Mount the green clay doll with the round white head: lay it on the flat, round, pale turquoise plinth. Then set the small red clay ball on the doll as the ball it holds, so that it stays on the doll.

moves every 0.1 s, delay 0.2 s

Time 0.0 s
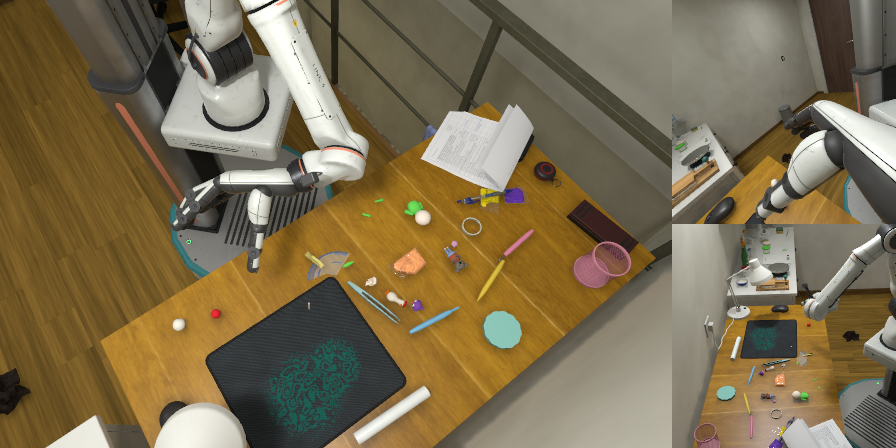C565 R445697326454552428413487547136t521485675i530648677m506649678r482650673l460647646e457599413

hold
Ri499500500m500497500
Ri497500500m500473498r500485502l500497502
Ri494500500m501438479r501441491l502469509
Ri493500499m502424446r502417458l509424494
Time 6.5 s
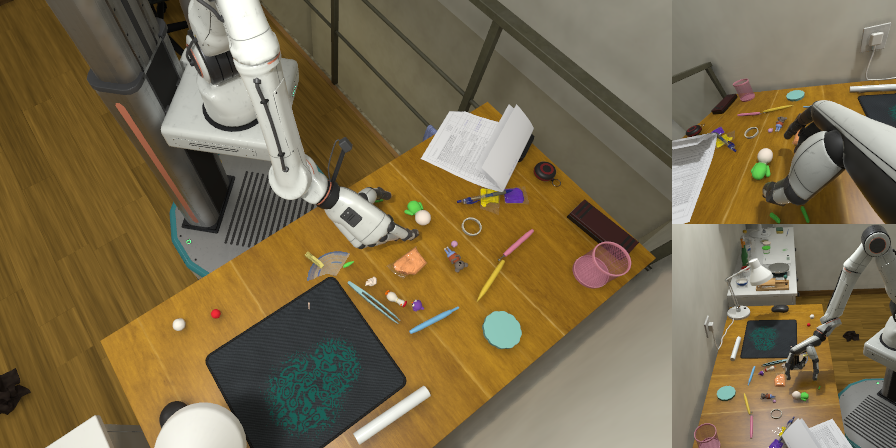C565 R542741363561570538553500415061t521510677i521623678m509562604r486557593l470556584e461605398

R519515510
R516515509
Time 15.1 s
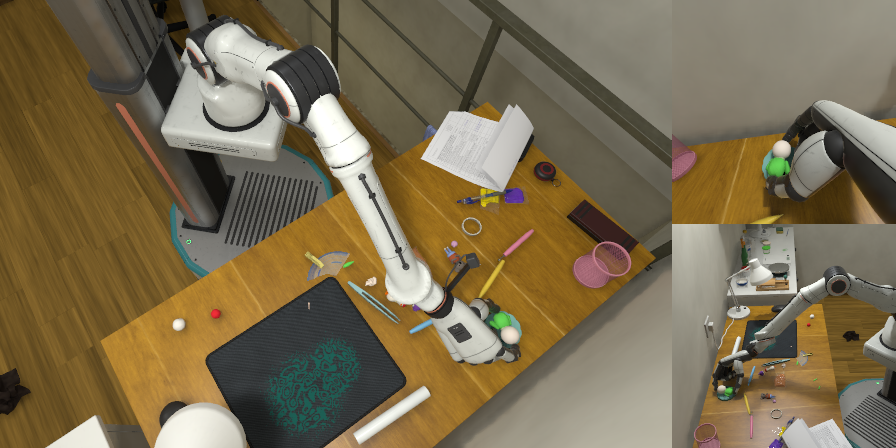C565 R596748296568570523533499406051t521517677i521616678m509562604r486557592l469555583e487642373

Rm500500501
hold
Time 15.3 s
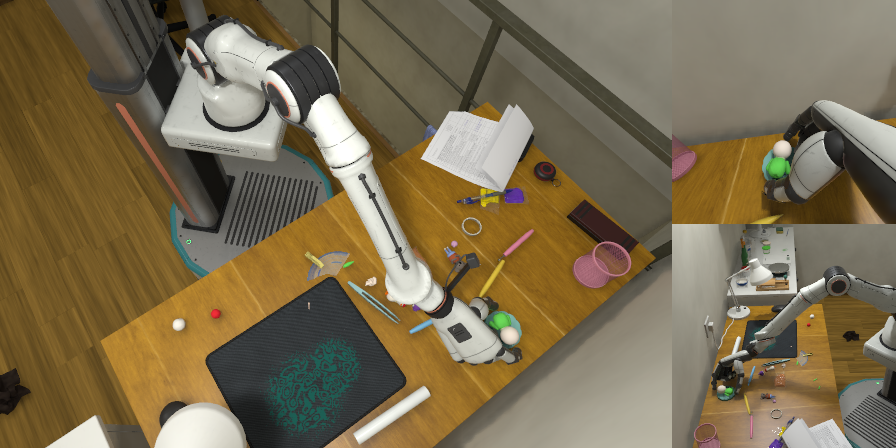C565 R596748296568570523533499406061t521510677i521623678m509562605r486557593l469555584e487642373

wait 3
R497492500t500505500i500496500
R494486500t500511500i500490500
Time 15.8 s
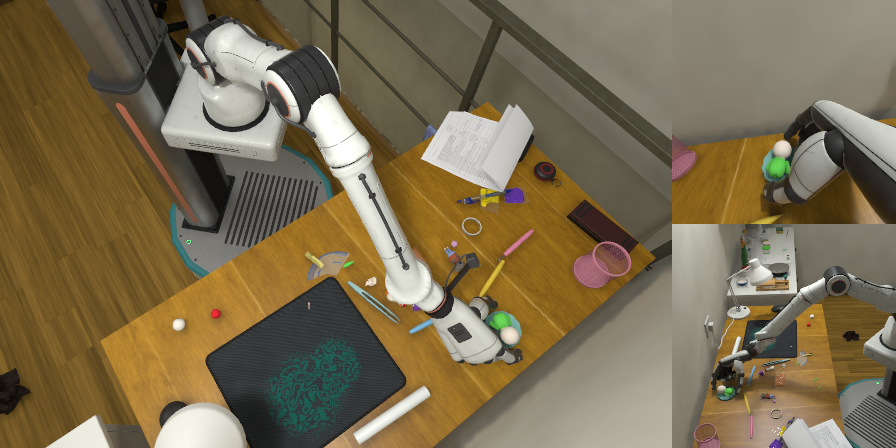C565 R596748296568570523533499406062t521509677i521623678m509562605r486557594l469555584e487642373

R489479499500501500500t500511500i500489500
R486476499500503500500t500511500i500489500
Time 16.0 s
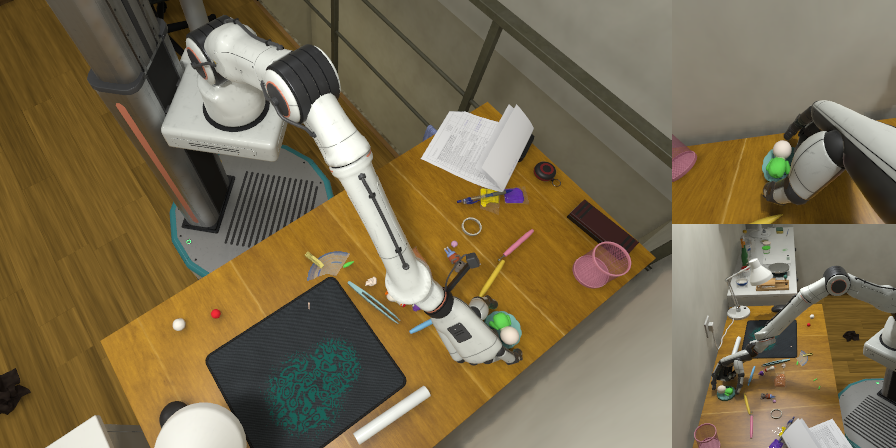C565 R595746296568569523533499405059t521511677i521621678m509562605r486557594l469555584e486640373

R481475501500506500500t500510500i500488500
R478478503500509499500t500509500i500487500
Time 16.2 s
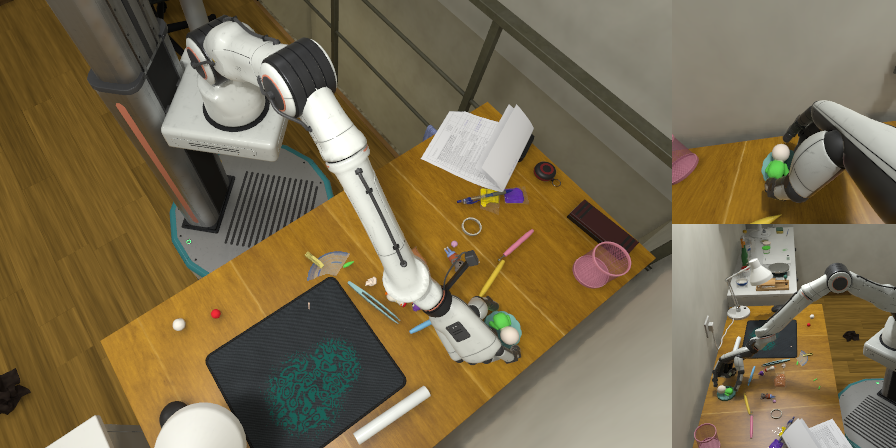C565 R592742295569569522531499405047t521519677i521613678m509562605r486557594l469555584e484636375

R475481504501510498500t500509500i500494500
R472484505501510497500t500499500i500498500
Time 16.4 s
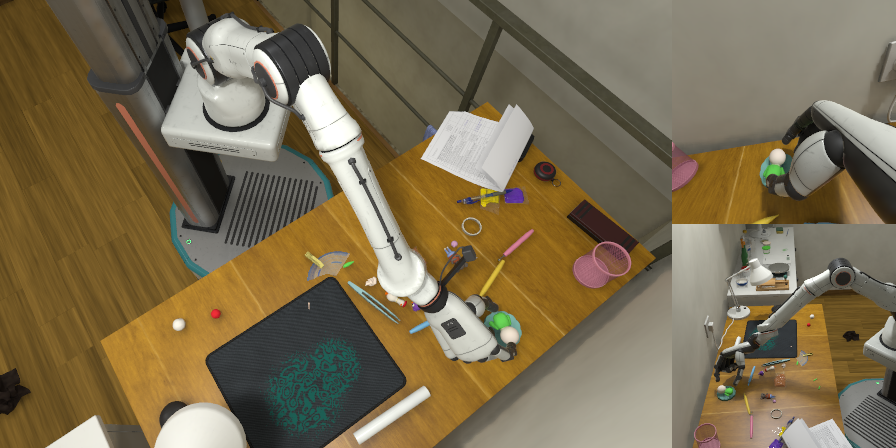C565 R588737295570569518526498403037t521526677i521605678m509562605r486557594l469555584e482630378

R470488505501511497500t500503499i500493499m500500499r500500499l501500499
R469491506500511496500t500502500i500497500m499500500r499500500l501500500
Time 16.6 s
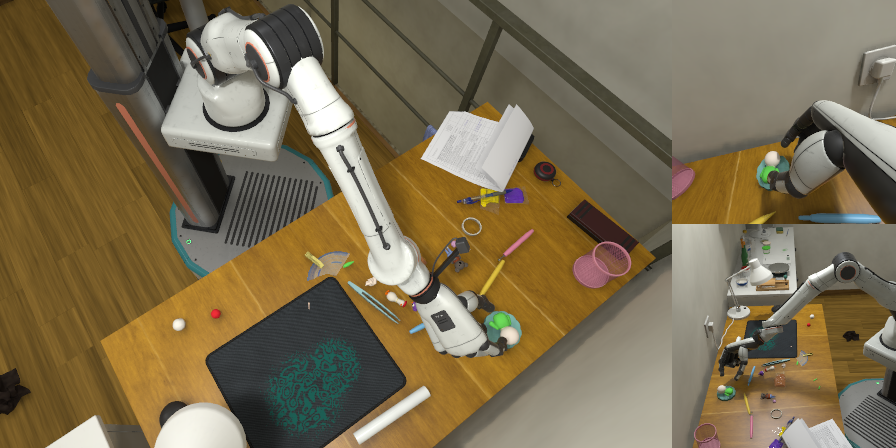C565 R583733295573568512518499402030t521531677i521601678m509562605r486557594l469555584e479625381

R467493507500511496500t500505500i500498500m500500501
R463494507500512495500t500501500i500499500m500500501
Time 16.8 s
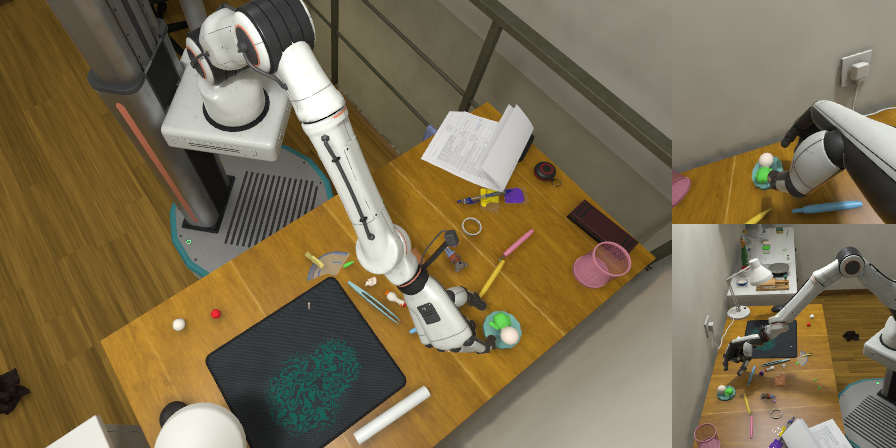C565 R576730296575566506509499400028t521530676i522598678m509562605r486557594l470555584e476621384

R457495508500514495500t500505499i500494499m500500498r500500498l500500499
R453497509500516495500t500502500i499500500m500501500r501500500l500500501
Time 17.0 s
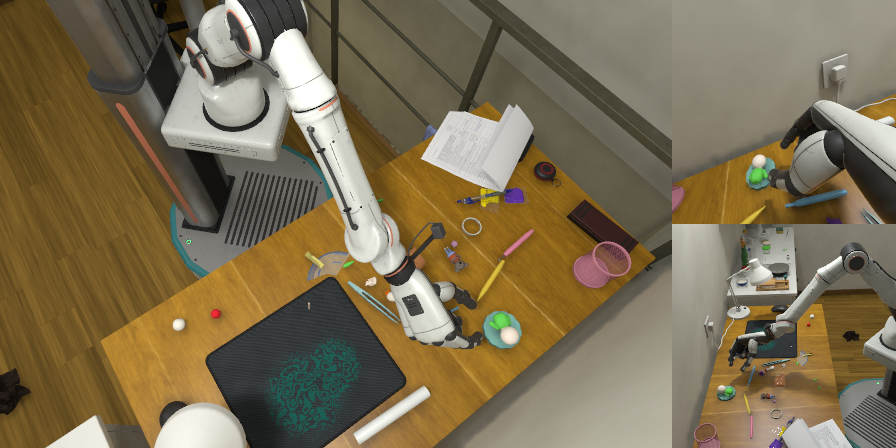C565 R569729297578563499501498400026t521533677i522598678m509561605r485557594l470556584e473617387

R450498510500518496500t500501500m500500501l500500501
R448499510500518498500i500503500r500500501
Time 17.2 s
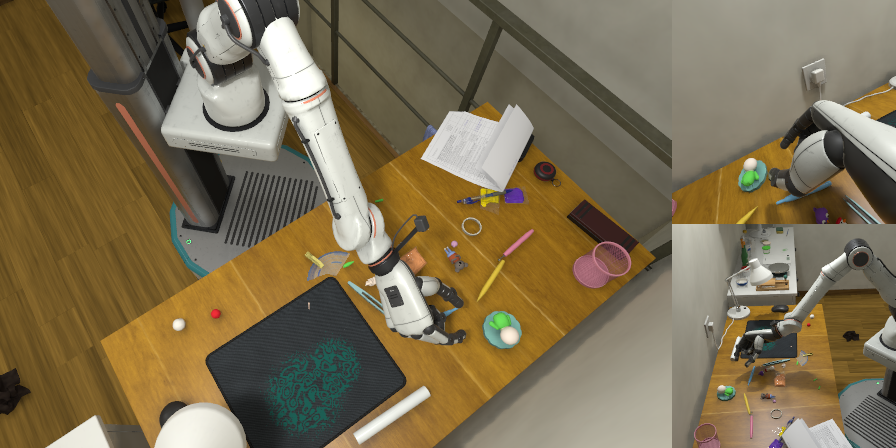C565 R560728298580560491489498401022t521535676i522595678m509561604r486557593l470556584e470613390

R448499510500518499500
R448500509500519499500
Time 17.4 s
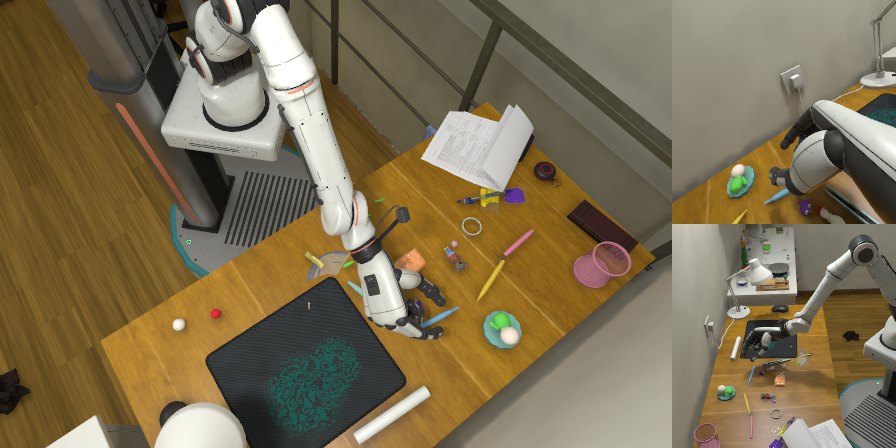C565 R549727299579558480476499403023t521535676i521598678m509562605r486557594l470555585e468610393

R449501509500519500500
R450500509500519501500
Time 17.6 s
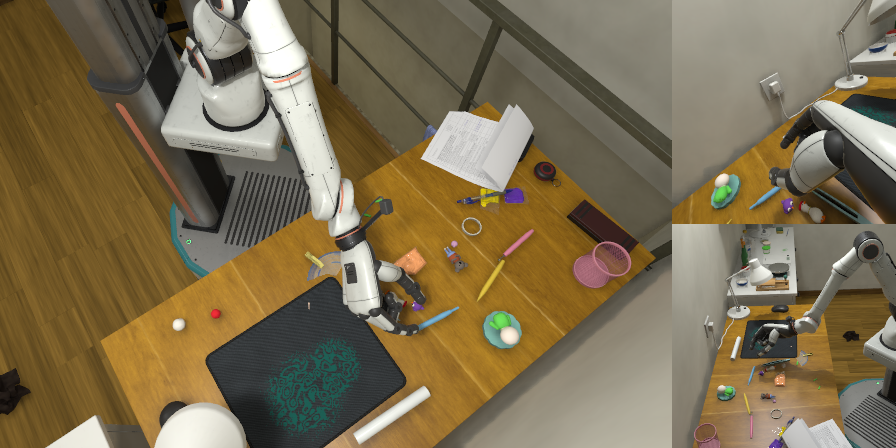C565 R537727301576557469463499407024t521535676i522598678m509561606r486557594l469556585e465607397

R449500509499519500500
R449500509499519500500
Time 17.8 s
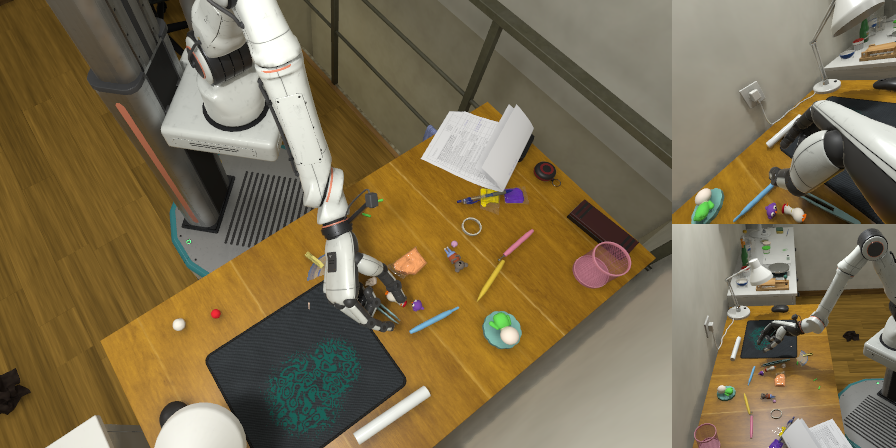C565 R526727302572557459451499413024t521535676i522598678m509562606r486557594l469556585e464605400

R449501509500520500500
R450500508500520500500
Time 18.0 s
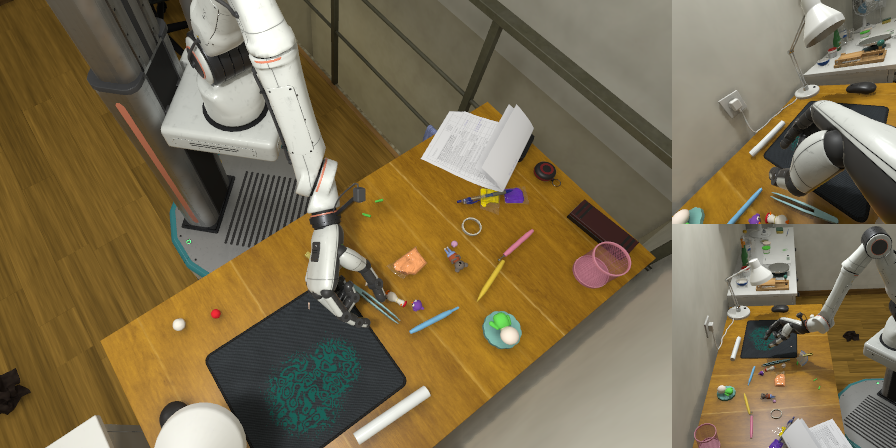C565 R514727303565557450440499420024t521535676i522598678m509562606r486557594l469556585e462604402

R450500508500519501500
R451500508500519501500
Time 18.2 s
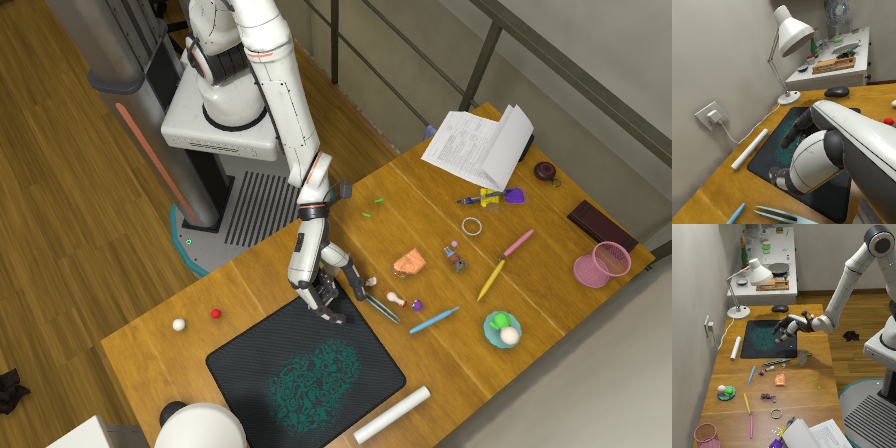C565 R503727305558557441429500430024t521535676i522598678m509562606r486557594l469556585e461603404

R451501507500520500500
R451502507500520500500
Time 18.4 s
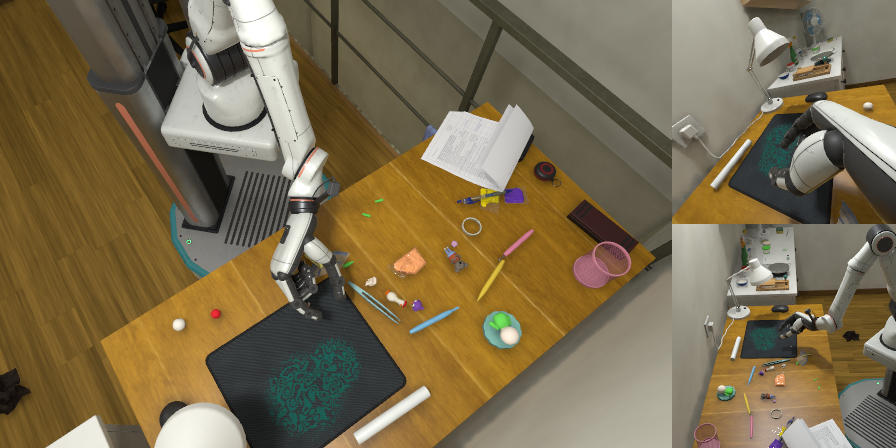C565 R492727306549557434420500440024t521535676i522598678m509562606r486557594l469556585e459602405

R452503506502519502500
R453504506503519502500
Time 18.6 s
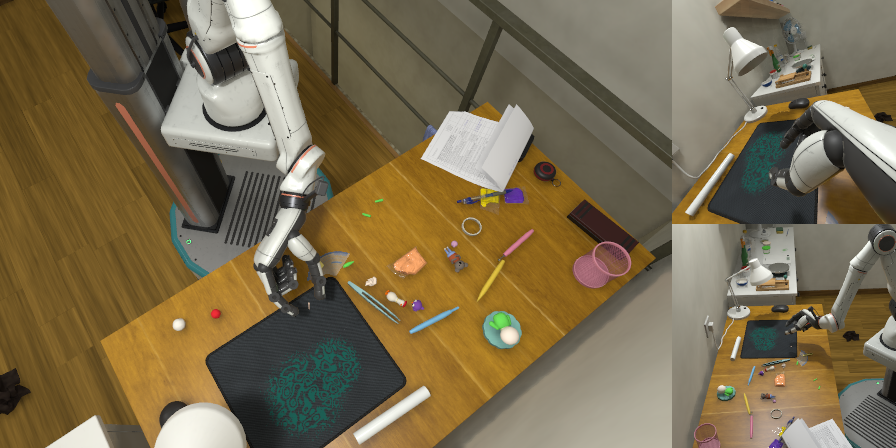C565 R481728307540557428412500452024t521535676i522598678m509562606r486557594l469556585e458602405

R455507505505519502500
R455510504506519502500
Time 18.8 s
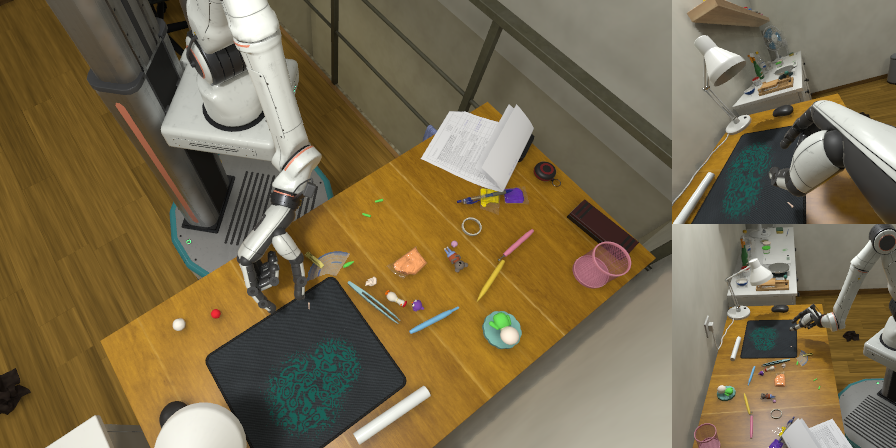C565 R470729308530559425407500464024t521535676i522598678m509562606r486557594l469556585e457601406

R457512503506518502500
R460515504506518502500
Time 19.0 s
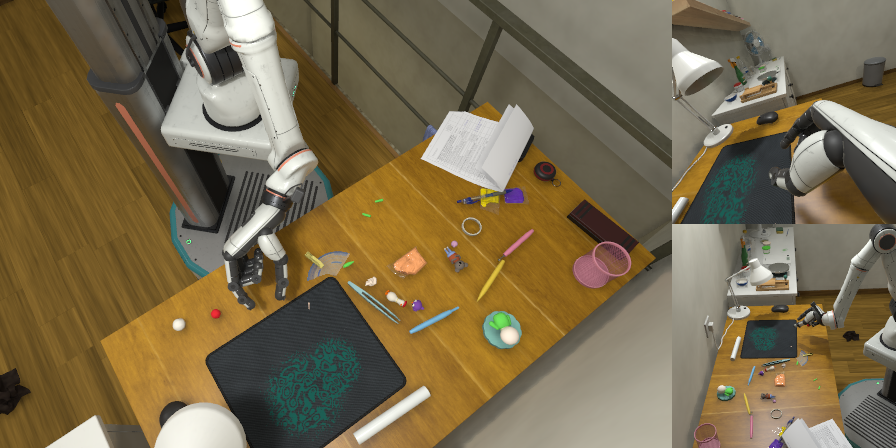C565 R459730309519562424403501476024t521535676i522598678m509562606r486557594l469556585e456601404

R465516504504516501500
R470515503503514500500
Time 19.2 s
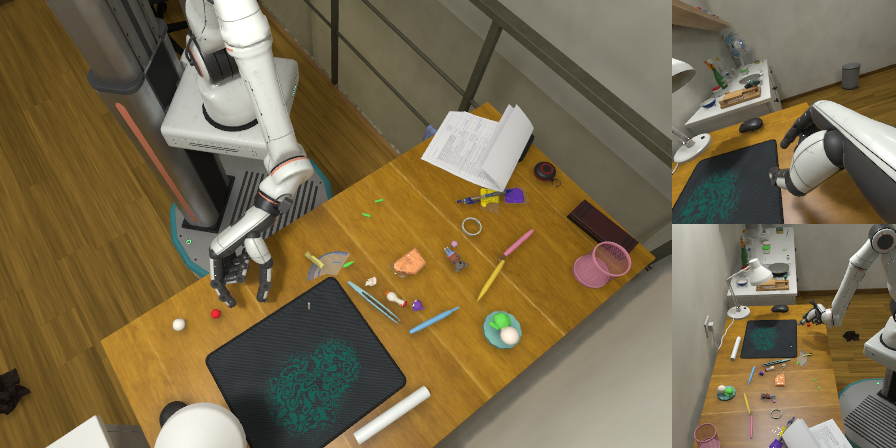C565 R450734310509566425401500489024t521535676i522598678m509562606r486557594l469556585e456602401

R477513502502511500500
R484510501501508501500
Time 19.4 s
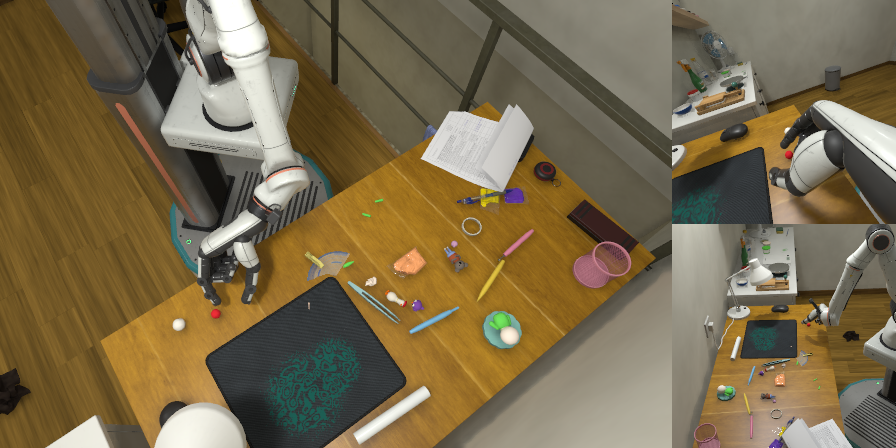C565 R442737311501568426400501500024t521535676i522598678m509562606r486557594l469556585e456604398

R491506501500505501500
hold
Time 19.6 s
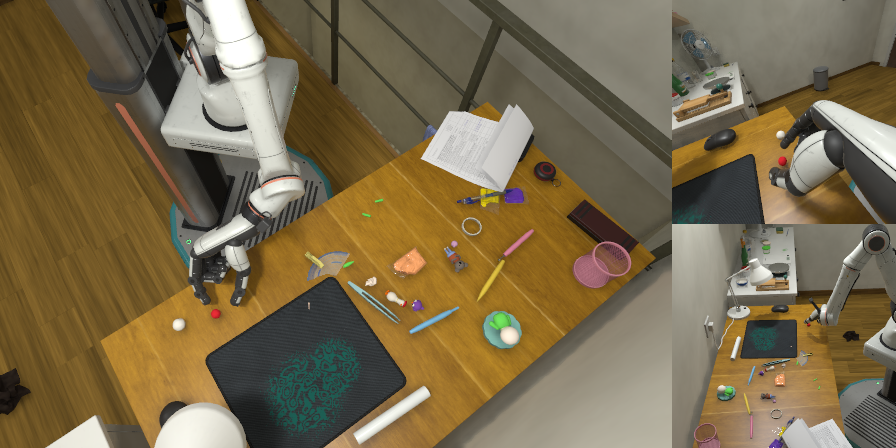C565 R437740311496569427400501507024t521535676i522598678m509562606r486557594l469556585e456606395

hold
hold
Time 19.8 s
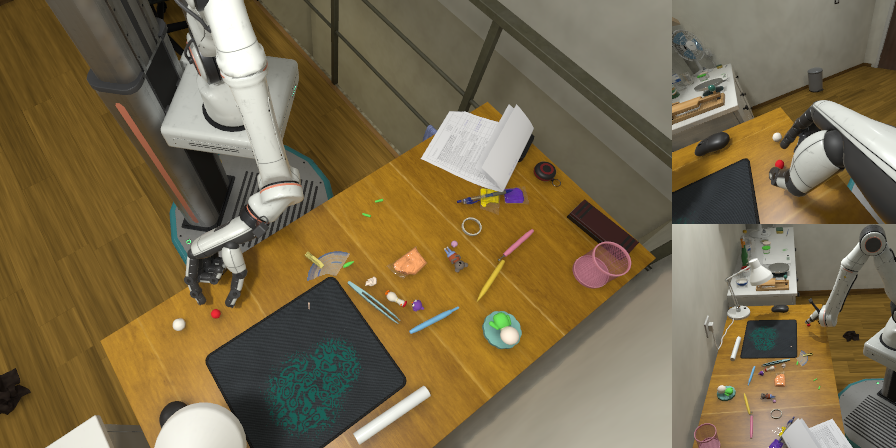C565 R436741311493569427400500510024t521535676i522598678m509562606r486557594l469556585e457606394

hold
hold
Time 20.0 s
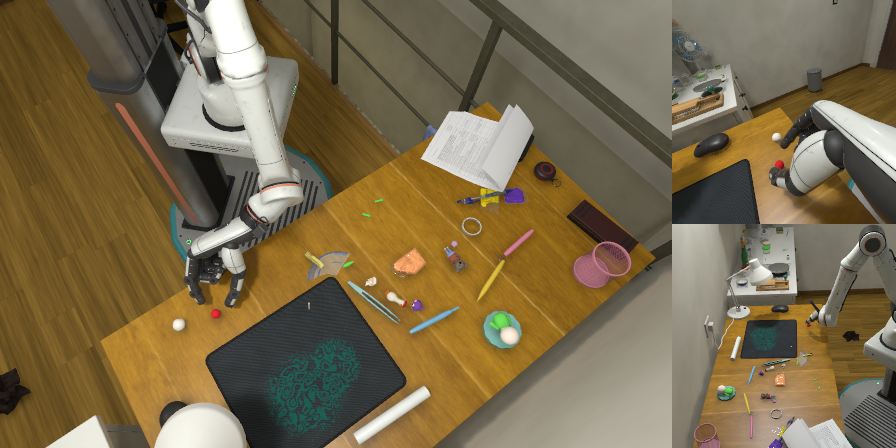C565 R436741311493569428400500510024t521535676i522598678m509562606r486557594l469556585e457606394

hold
R501500500
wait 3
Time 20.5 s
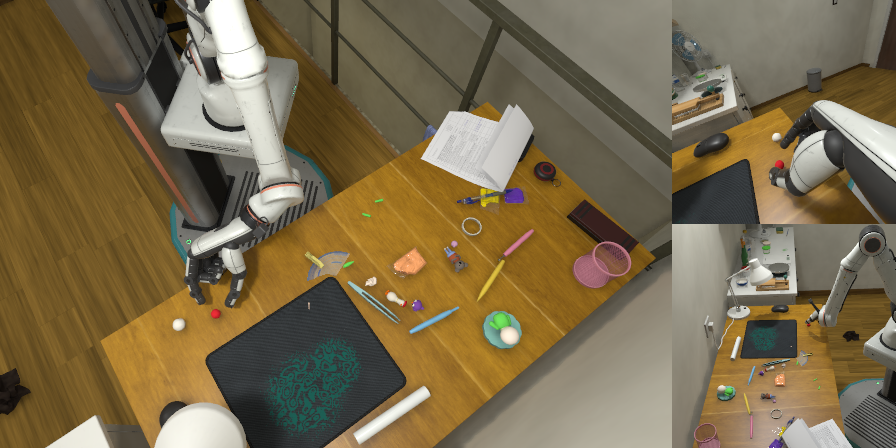C565 R436741311493569428400500510024t521535676i522598678m509562606r486557594l469556585e457606393

R497505502
R495511502t500504499i500497499m500500499r500500499l501500499
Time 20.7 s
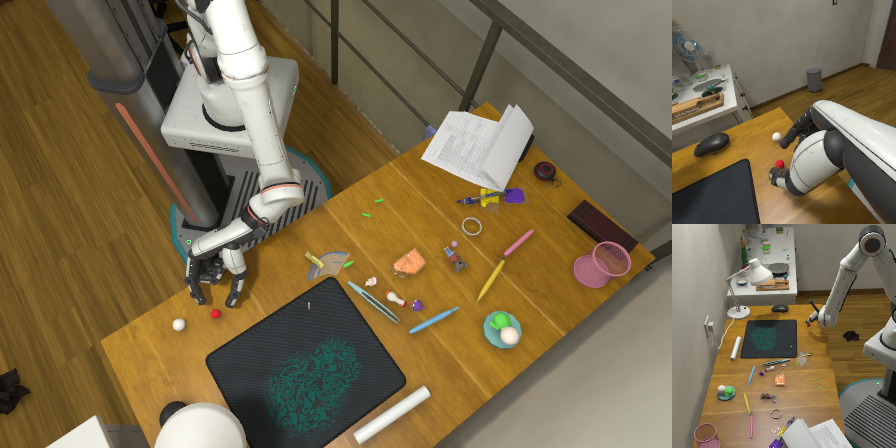C565 R436741311493569428400500510024t521535676i522598678m509562606r486557594l469556585e457606393

R494515499t500502500i499499500r500500499l501500500
R496516495i500499500
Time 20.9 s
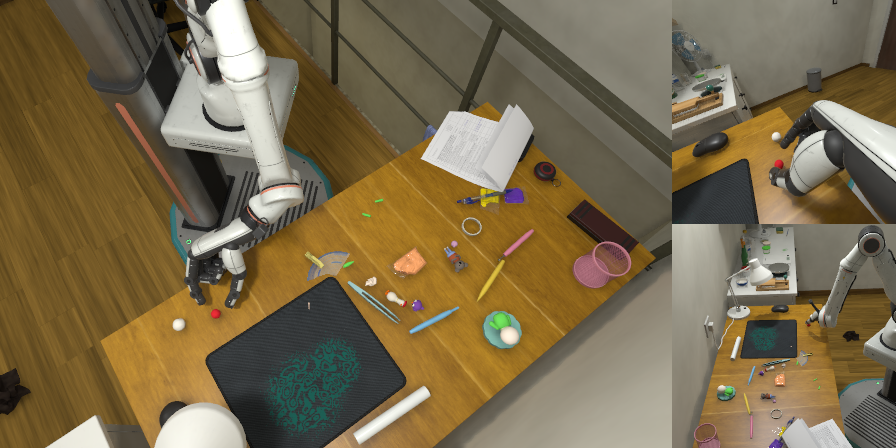C565 R435744311493569428401500510023t521535676i522597678m509562606r486557594l470556585e457608391

R498515493t500504499i500496499m500500498r500500498l500500498
R499511493t500500501i500499500m500500501r500500501l500499500
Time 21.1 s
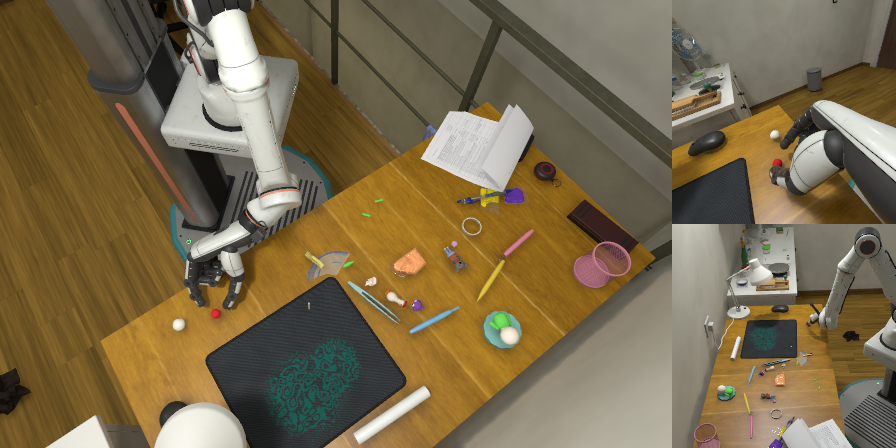C565 R434747310493569427400500510021t521537676i522597678m509562605r486557593l470555585e458610387

R499508494501500500500t500501500m500500501r500500501l500500501
R499506496t500504500i500496500m500500498r500501499l500501499
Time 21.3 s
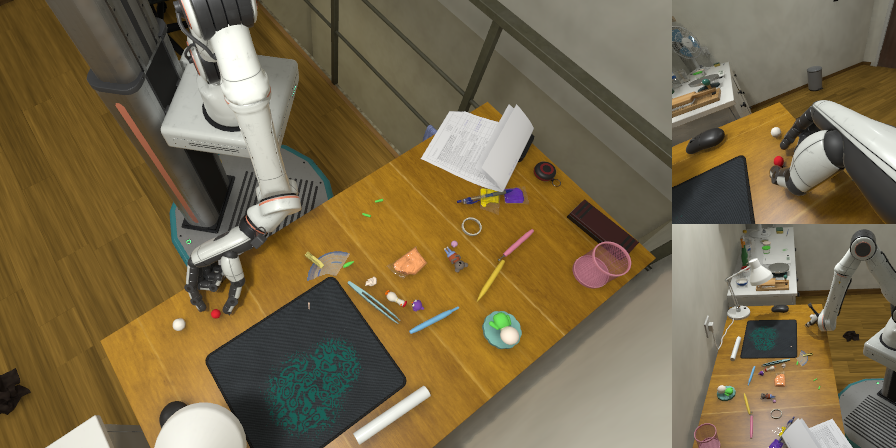C565 R433750308493568427400500510018t522539676i522594677m509561604r486557592l470555584e459613384

R500503498t500501500i500501500m500501500r500500501l500501500
R500500500t500504499i500497499m500500499r500500499l501500499
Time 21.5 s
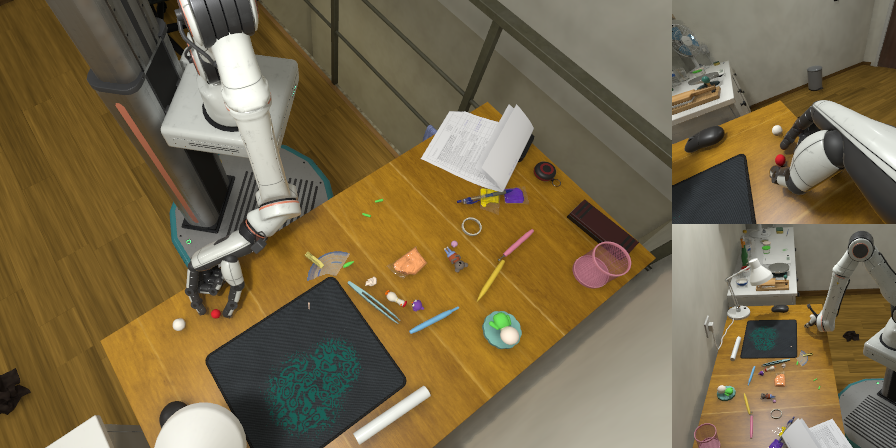C565 R433752307493569428400500510018t522539676i522595678m509561605r486557593l470556584e459614383

Rt499498501i499501501m500500502r500500501l501499501
Rt500498501
